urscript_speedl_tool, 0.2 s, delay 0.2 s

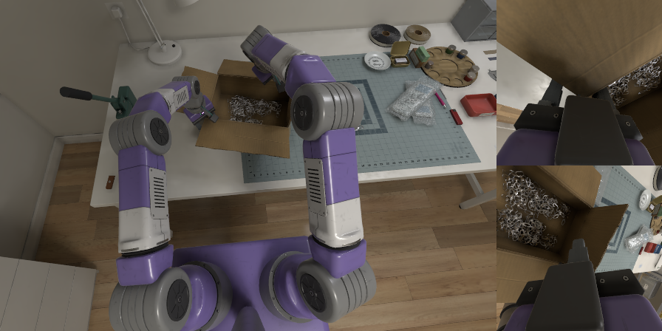R 94 632 633, 30 87 39, 75 -47 46, 0. L -158 813 578, 14 98 10, 79 -18 59, 55. Camera 906, 0 90 44, 100 0 0

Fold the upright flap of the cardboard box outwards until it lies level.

speedl(in_tool([-0.013, 0.009, 0.049, 0.00, 0.00, 0.00]), a=5) # right
rq_move(255) # right
speedl(in_tool([0.000, 0.000, 0.000, 0.00, 0.00, 0.00]), a=5) # left
rq_move(122) # left
